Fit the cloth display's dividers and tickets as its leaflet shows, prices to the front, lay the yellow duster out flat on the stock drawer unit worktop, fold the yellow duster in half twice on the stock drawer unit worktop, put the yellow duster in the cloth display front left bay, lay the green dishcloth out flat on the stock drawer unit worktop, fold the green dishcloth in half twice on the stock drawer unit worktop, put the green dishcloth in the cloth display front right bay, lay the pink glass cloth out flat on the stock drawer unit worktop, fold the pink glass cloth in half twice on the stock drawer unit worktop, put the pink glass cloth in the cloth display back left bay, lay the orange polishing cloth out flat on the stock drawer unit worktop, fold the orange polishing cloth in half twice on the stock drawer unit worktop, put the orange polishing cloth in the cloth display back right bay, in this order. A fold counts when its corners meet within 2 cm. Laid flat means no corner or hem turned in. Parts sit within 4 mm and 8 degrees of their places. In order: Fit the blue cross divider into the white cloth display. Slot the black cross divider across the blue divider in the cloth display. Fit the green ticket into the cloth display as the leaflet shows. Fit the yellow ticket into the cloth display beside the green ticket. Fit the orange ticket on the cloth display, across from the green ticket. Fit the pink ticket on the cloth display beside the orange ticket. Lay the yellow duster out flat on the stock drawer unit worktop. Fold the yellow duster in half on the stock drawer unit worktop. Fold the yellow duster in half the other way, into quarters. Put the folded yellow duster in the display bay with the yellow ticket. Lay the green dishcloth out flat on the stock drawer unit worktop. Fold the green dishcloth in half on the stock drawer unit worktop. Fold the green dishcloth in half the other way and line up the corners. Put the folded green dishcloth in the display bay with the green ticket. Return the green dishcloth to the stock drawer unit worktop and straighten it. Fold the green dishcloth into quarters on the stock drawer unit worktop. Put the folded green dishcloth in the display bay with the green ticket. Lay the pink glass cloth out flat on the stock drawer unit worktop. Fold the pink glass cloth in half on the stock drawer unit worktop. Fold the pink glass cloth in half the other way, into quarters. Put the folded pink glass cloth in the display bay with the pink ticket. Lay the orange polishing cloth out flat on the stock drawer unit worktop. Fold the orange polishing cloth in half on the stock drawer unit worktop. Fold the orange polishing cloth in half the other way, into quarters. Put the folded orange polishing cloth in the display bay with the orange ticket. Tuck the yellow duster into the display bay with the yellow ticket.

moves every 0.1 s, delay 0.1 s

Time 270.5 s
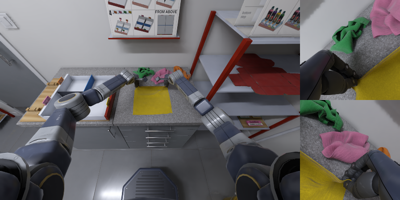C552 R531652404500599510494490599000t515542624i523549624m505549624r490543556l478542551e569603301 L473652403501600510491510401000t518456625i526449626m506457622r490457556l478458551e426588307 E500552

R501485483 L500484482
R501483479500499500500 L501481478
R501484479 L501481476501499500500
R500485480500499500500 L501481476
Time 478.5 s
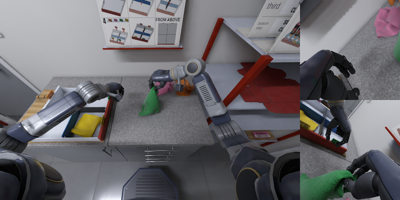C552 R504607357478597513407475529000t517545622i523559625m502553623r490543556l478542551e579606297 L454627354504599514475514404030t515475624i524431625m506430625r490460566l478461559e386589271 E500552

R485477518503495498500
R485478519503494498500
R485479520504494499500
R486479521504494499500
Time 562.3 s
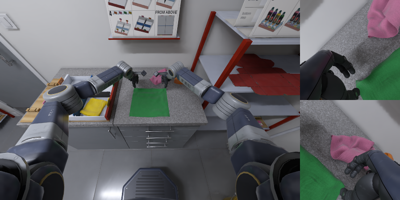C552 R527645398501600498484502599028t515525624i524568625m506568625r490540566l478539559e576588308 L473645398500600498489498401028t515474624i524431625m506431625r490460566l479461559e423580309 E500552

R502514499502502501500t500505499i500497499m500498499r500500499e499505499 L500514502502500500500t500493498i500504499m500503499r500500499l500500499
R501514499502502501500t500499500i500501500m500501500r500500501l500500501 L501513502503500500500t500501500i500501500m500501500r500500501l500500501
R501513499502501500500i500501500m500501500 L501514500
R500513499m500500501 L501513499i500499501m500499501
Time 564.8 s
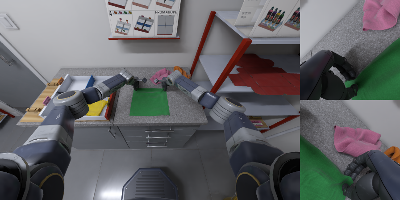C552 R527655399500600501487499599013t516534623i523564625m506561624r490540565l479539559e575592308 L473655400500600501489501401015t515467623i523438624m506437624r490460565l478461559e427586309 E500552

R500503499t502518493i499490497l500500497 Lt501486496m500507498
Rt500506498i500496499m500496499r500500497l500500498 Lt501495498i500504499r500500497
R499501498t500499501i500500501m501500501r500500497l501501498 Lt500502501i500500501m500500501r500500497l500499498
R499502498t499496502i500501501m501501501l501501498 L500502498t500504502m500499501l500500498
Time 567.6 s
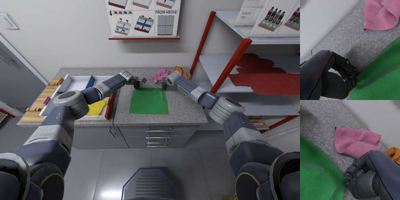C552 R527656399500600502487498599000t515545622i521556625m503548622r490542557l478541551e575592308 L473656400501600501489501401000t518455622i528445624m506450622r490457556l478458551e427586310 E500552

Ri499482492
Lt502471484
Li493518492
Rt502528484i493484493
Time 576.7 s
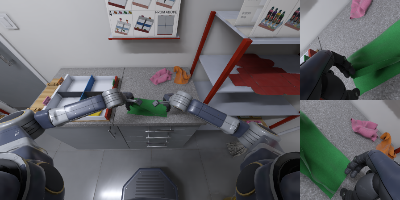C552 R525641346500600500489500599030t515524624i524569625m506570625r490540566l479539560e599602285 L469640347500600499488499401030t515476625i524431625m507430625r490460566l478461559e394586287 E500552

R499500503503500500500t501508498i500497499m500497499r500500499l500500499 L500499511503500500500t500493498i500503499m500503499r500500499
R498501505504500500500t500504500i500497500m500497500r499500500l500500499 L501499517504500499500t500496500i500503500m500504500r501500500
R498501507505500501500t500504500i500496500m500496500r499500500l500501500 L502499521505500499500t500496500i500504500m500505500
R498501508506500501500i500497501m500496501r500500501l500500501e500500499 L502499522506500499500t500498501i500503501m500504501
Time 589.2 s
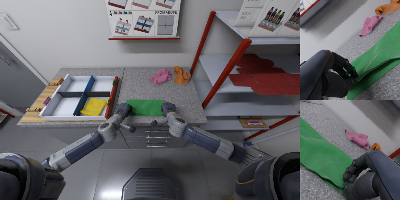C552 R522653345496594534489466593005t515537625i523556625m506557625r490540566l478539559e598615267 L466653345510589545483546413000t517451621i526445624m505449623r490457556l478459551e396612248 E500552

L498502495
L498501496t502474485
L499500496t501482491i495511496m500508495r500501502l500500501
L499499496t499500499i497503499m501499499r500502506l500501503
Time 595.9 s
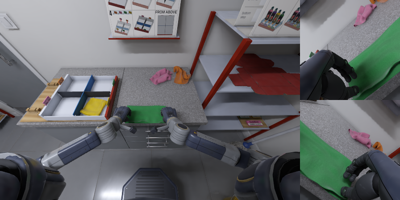C552 R522650336495595531485468594018t515527626i523559625m506560625r490540566l478539559e602613265 L466650336505596528482529406014t515471626i523442625m506442625r490460566l478461560e392608254 E500552

R501485513502490501500t500503499m500504500 L506484513496508502500t500497499i500496500m500497500
R501486514502489501500t500497499i500507500m500507500 L506485514496509501500
R501487514503489501500t500498499i500504500m500504500 L506484514496509501500t500502500i500496500m500496500
R501487514503490501500t500493500i500508500m500508500 L506484514496509501500t500502500
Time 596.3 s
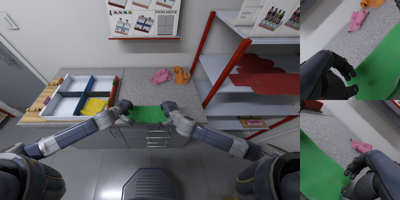C552 R522644342489594533471465589025t515527624i523566625m506567625r490540566l478539559e607604269 L469643342506597521470522407015t515468625i523438625m506438625r490460566l478461560e389598267 E500552

R501487513502490501500t500497500i500503500m500503500 L506485513496509501500t500502500m500497500
R500489510502492501500t500493500i500507500m500506500 L505488510497507501500
R500492507501494501500m500504500 L503491507498504500500e499480515
R500496503501497500500 L501495503499502500500
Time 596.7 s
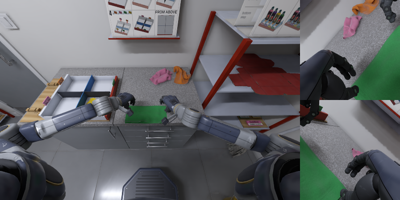C552 R521640347484593533460463584038t514521624i523573625m506573625r490540566l478539559e611596273 L471638347507599516460517410019t515470625i523436625m506435625r490460566l478461560e387587276 E500552

R500498500
hold
hold
hold
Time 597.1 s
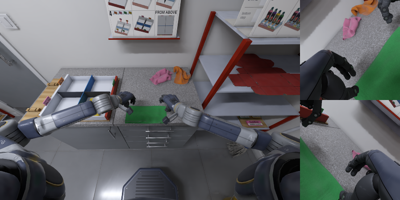C552 R522639348484593534460463584040t514519624i523575625m506574625r490540566l478539559e611596274 L471638347506599515459517410019t515470625i523436625m506435625r490460566l478461560e387586277 E500552

hold
hold
L500500500
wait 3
B496498500
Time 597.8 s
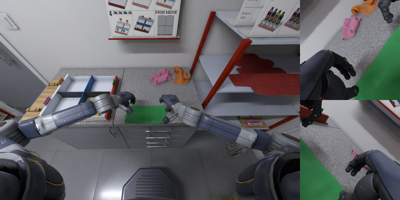C552 R522639348484593534460463584040t514519624i523575625m506574625r490540566l478539559e611596273 L471638347506599515459517410019t515470625i523436625m506435625r490460566l478461560e387586277 E500552

B484493500
L501499497 B470488500
L503497493501500500500 B462484500
L503496493 B464485500
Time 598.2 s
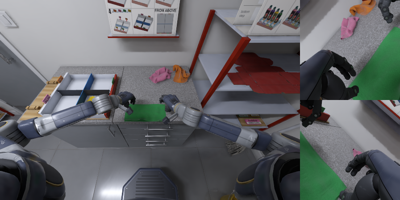C553 R522640346484593534460463584040t514519624i523575625m506574625r490540566l478539559e614596268 L471638346507599515459517410019t515470625i523436625m506435625r490460566l478461560e389586272 E500552

B474489500
B489495500
hold
hold
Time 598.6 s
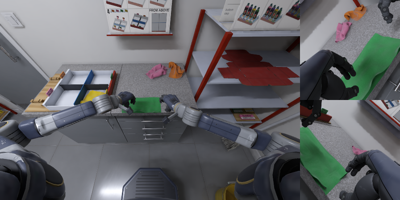C552 R521639349484592535460462583041t514519624i523575625m506574625r490540566l478539559e610596277 L470637349506598516459518410019t515470625i523436625m506435625r490460566l478461560e386586280 E500552

hold
hold
hold
hold
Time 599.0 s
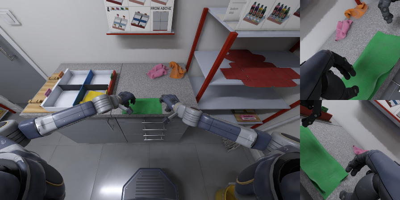C552 R522639347484593534460463584041t514519624i523575625m506574625r490540566l478539559e612596273 L471638347507599516459517410019t515470625i523436625m506435625r490460566l478461560e388586276 E500552

hold
hold
hold
R495501499500496500500t501501500 L497501499501502499500t500499500i500501500m500501500
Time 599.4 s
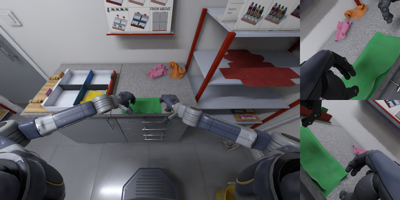C552 R522640348484593534460463584041t514519624i523575625m506574625r490540566l478539559e611596273 L471638347507599516459517410019t515470625i523436625m506435625r490460566l478461560e388586277 E500552

R490502500501492501500t501508499i500496499m500496499r500500499 L494503500503505498500t500497500i500503500m500504500
R484503502501489501500t500504500i500497500m500497500r500500501 L491505502505508497500t501492498i500503499m500503499r500500499l501500499
R480505504501486501500t500507500i500492500m500492500 L488507503505509497500t500496500i500503500m500502500r499500500l501500500
R478506505501485501500t500508501i500490501m500490501r500500501 L486508504505509496500t500495498i500502499m500502499
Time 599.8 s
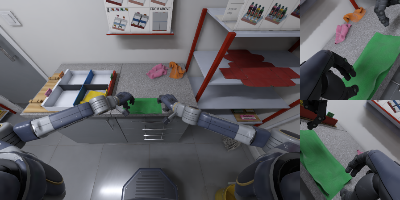C552 R516641349479592532450462577033t515524624i523572625m506571625r490540566l478539559e610592280 L468640349511597520452523415011t516465624i523439625m506439625r490460566l479461560e384584272 E500552

R478506505501485501500t501505499i500498499m500497499r500500499 L487508504506510496500t501487495i499506498m500506497r500500498l500500498
R479505504501485501500t502518495i499492498m500492497r500500497l501500498 L488508504506510496500t500499501i500503501m500504501r501500500l500501500
R480505503501486501500t500503500i500495500m500495500r500500499l501500500 L488508503505509496500i501501501r500500501l500500501
R481509501501488502500i501492501m500497501r500500501 L490510500505506496500t499506502i501498501m500498501r500500501l500500501
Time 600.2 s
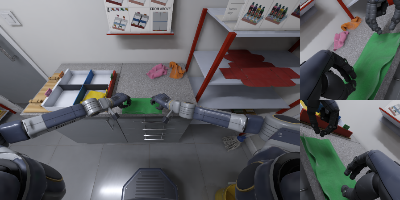C552 R506644351471592528434460563010t516537622i523563624m506562624r490540565l479540558e606584290 L463644351520595525442532425001t516459623i523443625m506443624r490460565l479461559e381574272 E500552

R483513499501490502500t499496503i501498501m500498502 L491512497505504497500t501488496i499507498m500506497r500500498l500499498
R486515496501492501500t499501501i500497500m500497500 L493515494503502497500t500501500i500501500m500501500r500501500l500500499
R489515494501494501500t500503499i499497499m500498499 L494516494502501497500m500500501r500500501
R494513494t502517494i498490497m500492496r500500498l500500499 L497514494l500500501
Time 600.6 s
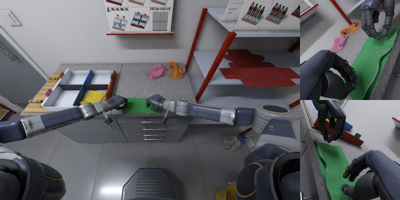C552 R499650350466591524426458553008t515535624i524558625m506558625r490540566l479539559e602586294 L459650350526592530440539430000t516459623i523445625m506445624r490460565l478461559e381576269 E500552

R499510495500499500500t500501500i500501500m500501500r500501500l500499500 L499510495501501500500
R500505496t500507498i500498499m500497499r500500499l500500499 L500505497
Rt501513495i499494498m499494498r500500497l500500498 L500501498
Rt502517492i498491496m499491496r500500497
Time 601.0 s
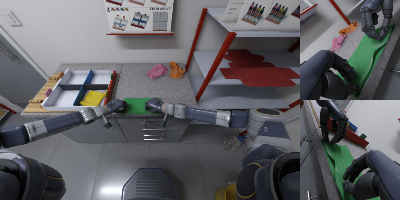C552 R498653348465591523425458551000t516541623i523555624m506556624r490540566l479539559e601589294 L458654349527591531440541432005t515463624i524444625m506444625r490460566l478461559e381578269 E500552

Rt502512495i499493498m500494498r500500497l501500497
Rt500491503i501504501m501505502r500500502l500500502
Rm501505503r500500502l500500502 L501501499
Rt499492503i500503501m500504502l500500503 L501503499
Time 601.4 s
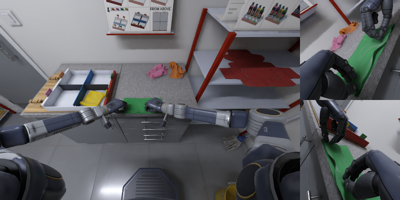C552 R498653348465591523425458551000t516541623i524556625m507555624r490540564l479539558e601589293 L458654348527591530440541432005t515463624i524444625m506444625r490460566l478461559e381578269 E500552

Rr500500502 L501504499
L501504499
L500504499
L500504499
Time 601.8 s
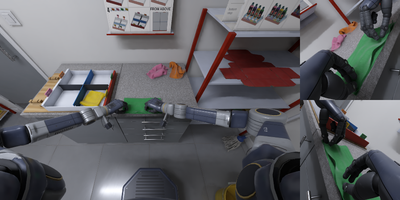C552 R498653349465591524425458551005t515537625i523557625m506557625r490540566l479539559e601589294 L458655349527591531440541432002t515461623i524444625m506444625r490460566l478461559e381579269 E500552

hold
Lt499505502
Lt499506502
Lt499507502
Lt500508502
Lt500509502
L500504499
R501501500 Lt500510502
R503501499 Lt500510503
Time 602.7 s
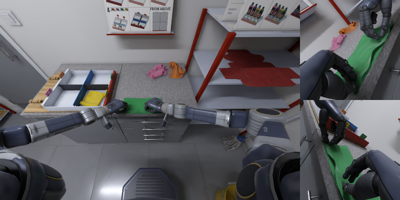C552 R498653349465591524425458551005t515537625i523557625m506557625r490540566l479539559e601589294 L458655349527591531440541432001t515460623i524444625m506443625r490460566l478461559e381579269 E500552

R505501499 Lt500511503
R509501499 Lt500512503
R513501499 Lt500512503
R514501498 Lt500513503
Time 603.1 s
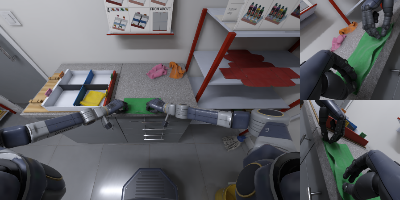C552 R501654349465591524425458551005t515537624i523557625m506557625r490540566l479539559e602588293 L458655349528591531440541432002t515460623i524444625m506443625r490460566l478461559e381579269 E500552

R515501499
R515501499 Lt500513503
R515502499t500498500 L499505499t501514503
R515501498
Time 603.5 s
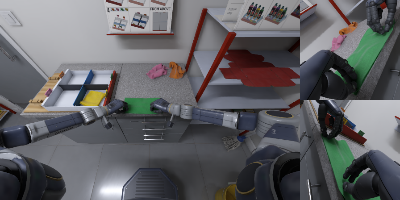C552 R507655348465591524425458551002t515539624i523557625m506557625r490540566l479539559e607586290 L459655349528591531440541432002t515461624i524444625m506443625r490460566l478461559e381579269 E500552

R516501499 Lt501514503
R514501499t499495501 L499504499t500515503
R513501499
R513500499t498494502 Lt500515503
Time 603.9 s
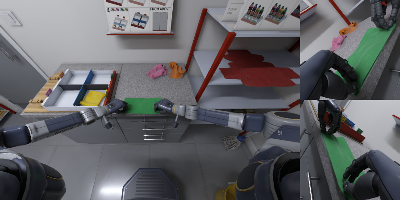C552 R514655348465591524425458551002t516540623i523557625m506557625r490540566l479539559e610584287 L459654349528591531440541432003t515462624i524444625m506443625r490460566l478461559e381579269 E500552

R512500499t498493502 Lt500515503
R509501499 Lt500515503
R506501499t498493502 Lt500515503
R504501500t497492502 Lt500515503
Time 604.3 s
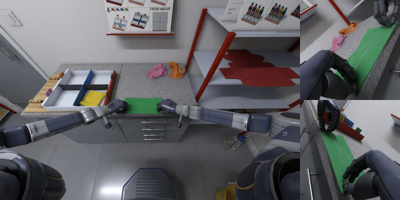C552 R517655348465591524425458551003t516539624i523557625m506557625r490540566l479539559e611582286 L459654349528591531440542432004t515463624i524444625m506443625r490460566l478461559e381579269 E500552

R502501500
Rt497492502
Rt497491502 Lt500516502
R501501500 L498504498
R501497500t496490502 L498501498499499501500
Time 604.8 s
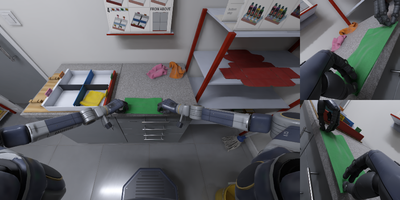C552 R518655348465591523425458551003t516539624i523557625m506557625r490540566l479539559e612582286 L459654349528591531440542432004t516463625i524444625m506443625r490460566l478461559e381579269 E500552

R501493500t496487502i500502500m500502500 L499497499t499516502i500499500m500499500
R501488499501501500500t497489501 L500491500499500502500t498514502
R501486497503502502500t499492500i500504500m500504500 L502487501498500503500t498511501i500497500m500497500
R502487495504503504500t502497499i500508500m500508500 L506484504497500503500t499503500
